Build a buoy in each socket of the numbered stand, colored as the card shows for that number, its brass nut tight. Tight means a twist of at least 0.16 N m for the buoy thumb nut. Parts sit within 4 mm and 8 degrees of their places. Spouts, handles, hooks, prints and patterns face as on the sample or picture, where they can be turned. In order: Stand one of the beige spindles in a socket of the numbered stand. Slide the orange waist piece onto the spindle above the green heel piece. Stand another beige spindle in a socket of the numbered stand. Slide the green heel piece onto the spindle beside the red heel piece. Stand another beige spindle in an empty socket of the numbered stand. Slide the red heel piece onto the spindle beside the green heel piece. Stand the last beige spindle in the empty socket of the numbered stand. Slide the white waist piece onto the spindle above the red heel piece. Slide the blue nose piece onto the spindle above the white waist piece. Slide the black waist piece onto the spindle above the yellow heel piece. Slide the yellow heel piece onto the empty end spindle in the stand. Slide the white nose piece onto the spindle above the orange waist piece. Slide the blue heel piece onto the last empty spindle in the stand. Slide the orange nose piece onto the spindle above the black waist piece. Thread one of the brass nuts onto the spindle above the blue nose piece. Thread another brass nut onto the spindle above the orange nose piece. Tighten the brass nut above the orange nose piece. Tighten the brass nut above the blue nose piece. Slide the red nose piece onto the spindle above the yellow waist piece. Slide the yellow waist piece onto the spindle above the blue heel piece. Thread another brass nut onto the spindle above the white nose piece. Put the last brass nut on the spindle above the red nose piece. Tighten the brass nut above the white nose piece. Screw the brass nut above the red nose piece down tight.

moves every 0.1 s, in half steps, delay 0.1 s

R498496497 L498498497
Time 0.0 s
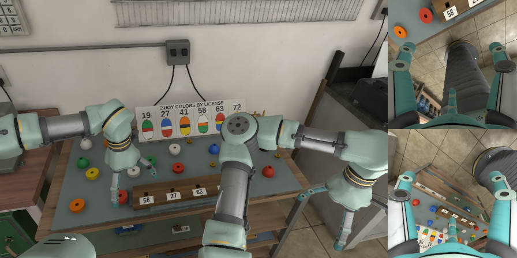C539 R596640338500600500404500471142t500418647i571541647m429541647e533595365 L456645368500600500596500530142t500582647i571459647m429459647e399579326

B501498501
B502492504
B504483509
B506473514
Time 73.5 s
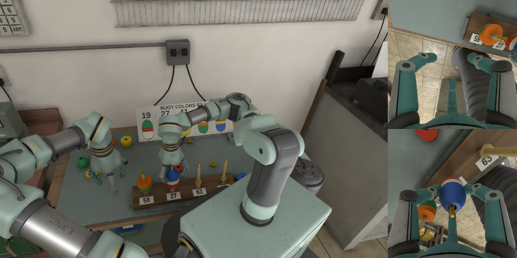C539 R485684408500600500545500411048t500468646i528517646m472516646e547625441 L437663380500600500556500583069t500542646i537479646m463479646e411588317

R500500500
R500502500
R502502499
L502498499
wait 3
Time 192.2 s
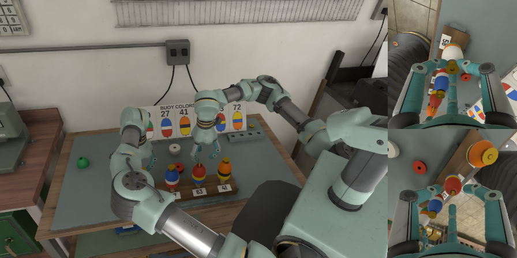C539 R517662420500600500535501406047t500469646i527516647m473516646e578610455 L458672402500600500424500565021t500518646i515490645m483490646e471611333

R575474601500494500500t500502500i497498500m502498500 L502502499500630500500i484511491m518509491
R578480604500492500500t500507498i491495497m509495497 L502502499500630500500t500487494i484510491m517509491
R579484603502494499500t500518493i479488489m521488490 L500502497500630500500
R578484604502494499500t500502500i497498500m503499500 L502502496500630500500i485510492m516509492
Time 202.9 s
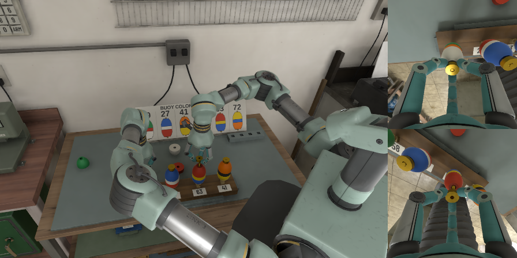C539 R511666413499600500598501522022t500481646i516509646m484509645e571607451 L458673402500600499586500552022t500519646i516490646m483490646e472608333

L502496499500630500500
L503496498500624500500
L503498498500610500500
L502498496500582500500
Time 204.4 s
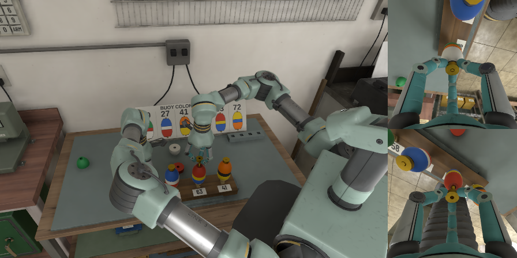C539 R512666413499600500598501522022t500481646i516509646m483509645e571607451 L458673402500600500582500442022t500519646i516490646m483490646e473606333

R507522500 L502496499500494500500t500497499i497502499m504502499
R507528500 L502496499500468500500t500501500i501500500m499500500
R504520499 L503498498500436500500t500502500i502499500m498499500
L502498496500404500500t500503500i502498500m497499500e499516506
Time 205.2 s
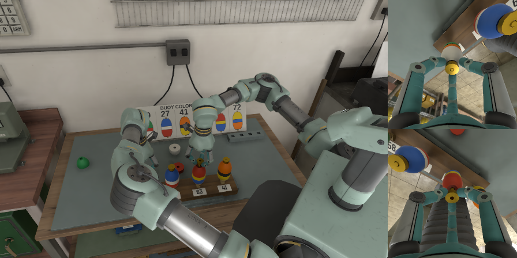C539 R512670413499600500598501522021t500481645i515510645m483509645e572609452 L458673402500600499600500509034t500525646i521488647m478487646e472608333

L502498499501370502500
Rt500517491i479486486m522488487 L503498498500370500500
Rt500518491i478485486m523487486 L500498497500370500500t500501500
Ri477485485m524487485 L500498497500370500500
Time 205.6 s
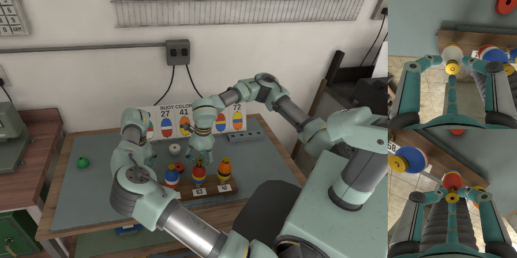C539 R512670413499600500598501522021t500482645i515510645m483509645e572609452 L458673402500600500555500584046t500531646i527485647m473484646e472609333

L502498499500372500500
L502498499500372500500
L503498498500370500500
L500498497500370500500e498520504
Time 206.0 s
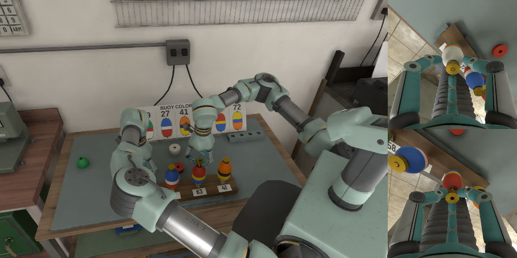C539 R512670413499600500598501522021t500482645i515510645m483509645e572609452 L458673402501600500479500598047t500532646i527485647m473484646e471610333

L502498499500370500500
L502498499500370500500
L502498499500370500500
L502496496500370500500
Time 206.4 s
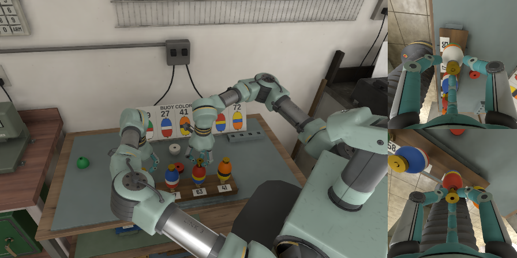C539 R512670413499600500598501522021t500482645i515510645m483509645e572609452 L458673402501600500421500561047t500532646i527485647m473484646e471613333

L502498496500370500500
L503498498498370501500
L502498499498370501500
L503498500500370500500
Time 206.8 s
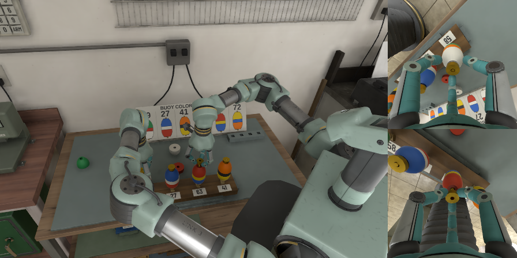C539 R512670413499600500598501522021t500482645i515510645m483509645e572609452 L458673402500600500401500486047t500532646i527485647m473484646e470614332

L502498499500370500500
Ri478485486m524488486 L502498499500370500500
L500498497500372500500e501524504
L502498499500372500500
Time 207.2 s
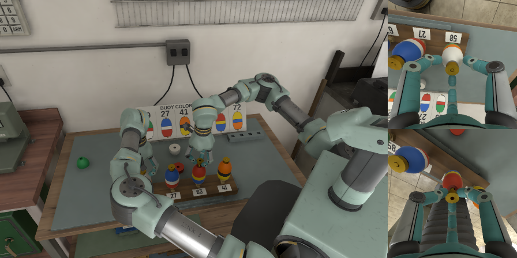C539 R512670413499600500598501522021t500482645i515510645m483509645e572609452 L458673402500600500441500419047t500532646i527485647m473484646e470617332

L500498497500372500500t500496500i496502500m503502500
L502498499500384500500t500488500i489506500m510506500
L502498499500402500500
L503498498500438500500t500496499i494503498m505503499
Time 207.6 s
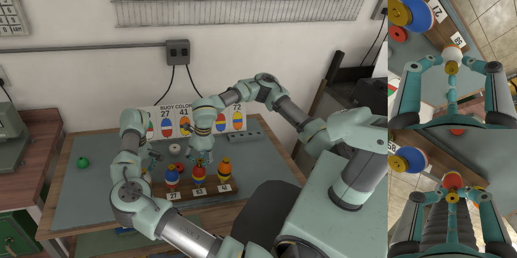C539 R512670413499600500598501522021t500482645i515510645m484510645e572609452 L458673402500600500515500401039t500527647i524486647m476486647e470620333

L503498498500470500500t500486494i481511490m518511491
Lt500480490i474515483m526515484
L502496499500504500500t500474486i469517478m531518478
L502496499501530502500t500474485i469517477m531518477
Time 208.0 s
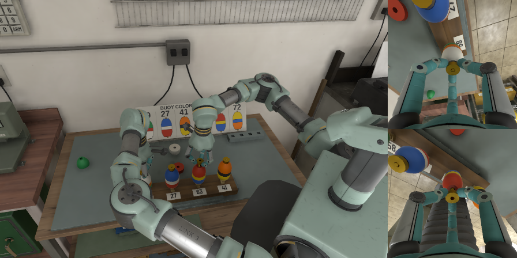C539 R512670413499600500598501522021t500482645i515510645m484510645e572609452 L458674402500600500542500409022t500519645i516491645m483490645e470621333

L502496499501564502500t500475486i470516478m529517478
L502496499500596500500t500477487i471516480m528517480
L500496497500616500500t500478488i472516481m527516481
L502496499500626500500t500479488i473515481
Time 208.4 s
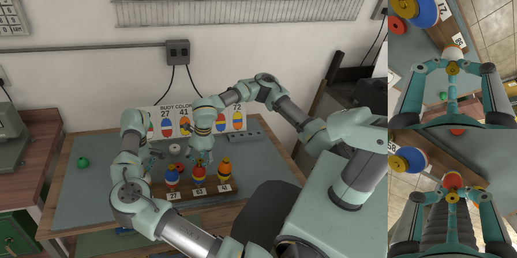C539 R512670413499600500598501522021t500482645i515510645m484510645e572609452 L458674402500600500511500401021t500518645i516491645m484490645e470620332

L500496497500630500500t500479489i473515482m526515482
L502496499500630500500i474515482m526515483
L502496499500630500500t500480489m525515483
L503496498500630500500
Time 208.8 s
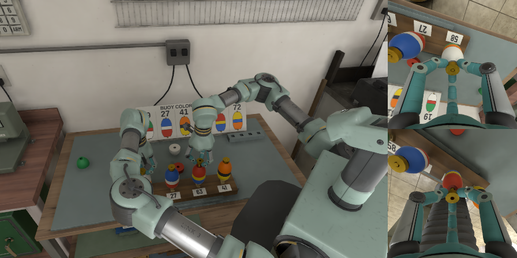C539 R512670413499600500598501522021t500482645i515510645m484510645e572609452 L458674402500600500438500422021t500519645i516491645m484490645e470617332

L503498498500630500500i474514483
L503498498500630500500
L502496499500630500500
L500496497500630500500
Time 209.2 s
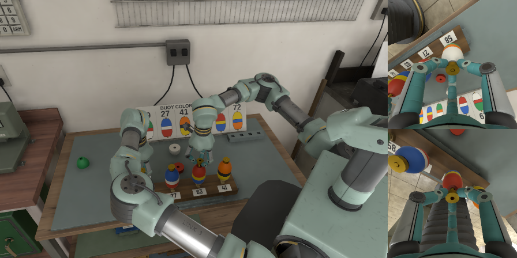C539 R512670413499600500598501522021t500482645i515510645m484510645e572609452 L458674402500600500401500490021t500519645i516491645m484490645e470614332

L500498497500630500500
L500496497500630500500
L502496499500630500500
L502496499500630500500t500481490i475514484m525514484
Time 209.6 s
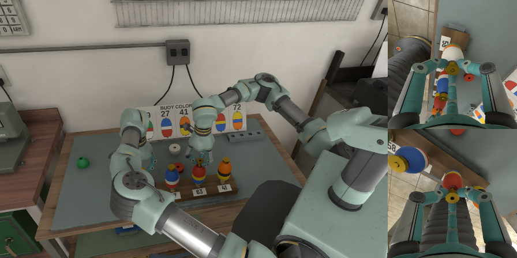C539 R512670413499600500598501522021t500482645i515510645m484510645e572609452 L458674402500600500423500564021t500519645i516491645m484490645e471611333

L502498499500630500500
L503498498500630500500e503502508
L503498498500630500500m524515484
L502498496500630500500
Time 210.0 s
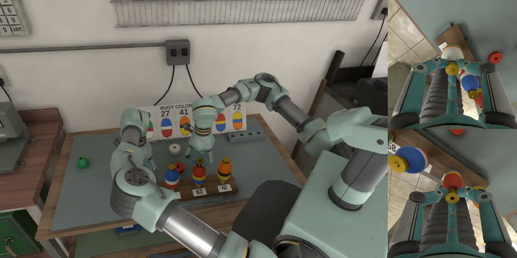C539 R512670413499600500598501522021t500482645i515510645m484510645e572609452 L458674402500600500493500600021t500519645i516491645m484490645e472610333

L500496497500630500500
L500496497500630500500m524514485
L502496499500630500500
L502498499500630500500
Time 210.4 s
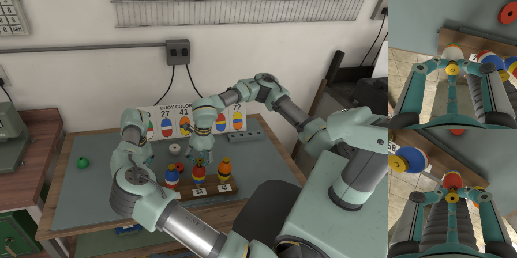C539 R512670413499600500598501522021t500482645i515510645m484510645e572609452 L458674402500600500566500575021t500519645i516491645m483490645e472609333

L503498498500632500500
L503498498500632500500
L503496498500628500500i476513485m524514485
L502496499500616500500
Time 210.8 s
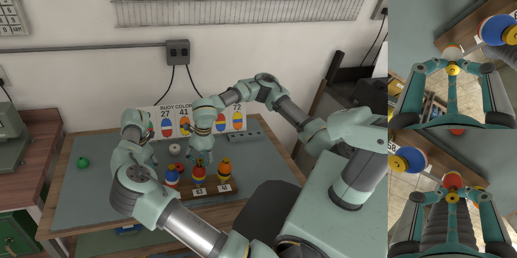C539 R512670413499600500598501522021t500482645i515510645m484510645e572609452 L458674402500600500600500504021t500519645i516491645m483490645e472607333

L502496499500598500500
L500498497500564500500
hold
hold
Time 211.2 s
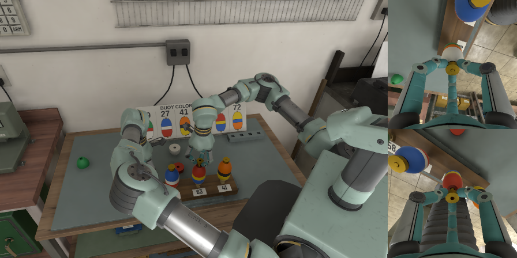C539 R512670413499600500598501522021t500482645i515510645m484510645e572609452 L458674402500600500584500445021t500518645i515491645m483490645e472606333

hold
R502498499 Lt500486494i482510490m518511490
R502490499 L502496499500494500500t500495498i493504497m507504497
R502486499 L502496499500468500500t500501500i501500500m499500500
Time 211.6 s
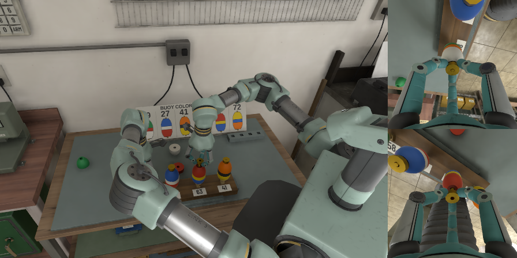C539 R512670413499600500598501522021t500482645i515510645m484510645e572609452 L458674402500600500582500442021t500519645i516491645m483490646e472606333

R500486500t499515493i481487488m520489488 L503496498500436500500t500502500i502499500m498499500
R499496498t499511495i485490491m515491491 L503498498500402500500t500503500i502498500m497499500
R500508497t499511495i485490492m515491492 L502498496498384501500t500503500i503498500m497498500
R500514497t499511495m514492492 L500498497498374501500t500508500i508495500m493496500
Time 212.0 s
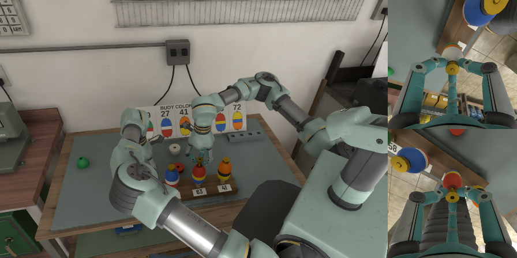C539 R512668414499600500598501522021t500481646i516509646m484510645e572608452 L458674402500600500596500471027t500521646i518490646m481489646e472607333

R502512499t499511495i486491492 L500498497500370500500t500508500m493496500
L503498498501368502500t500506501i506496501e498518504
L502498496501368502500t500503501
L503496498500370500500
